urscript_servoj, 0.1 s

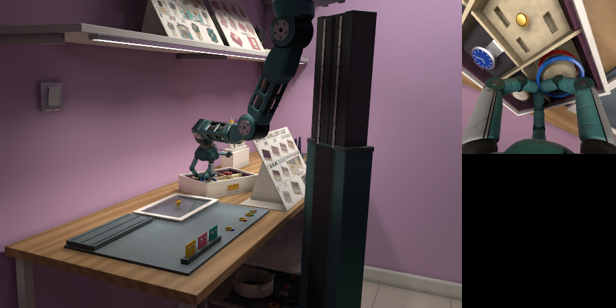R joints 66 19 71 -42 -69 -98, 205 -465 61, 5 -19 -98, 72 68 -9, 5, tips 0 -10 137, 11 6 137, -9 5 136. Torso joints 772. Base. Camera 783 1263 489, -37 -91 -17, -93 37 2
servoj([1.1547, 0.3387, 1.2326, -0.7358, -1.2021, -1.7144])
rq_move(246)
set_thumb([0.000, -0.010, 0.137])
set_index([0.011, 0.006, 0.137])
set_middle([-0.009, 0.005, 0.136])
set_torso([0.772])
set_base([0.000, 0.000, 0.0000])

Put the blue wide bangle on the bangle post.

servoj([1.1556, 0.3377, 1.2332, -0.7365, -1.2005, -1.7138])
rq_move(255)
set_thumb([0.000, -0.007, 0.135])
set_index([0.004, 0.001, 0.132])
set_middle([-0.005, 0.005, 0.134])
set_base([0.000, 0.000, 0.0001])
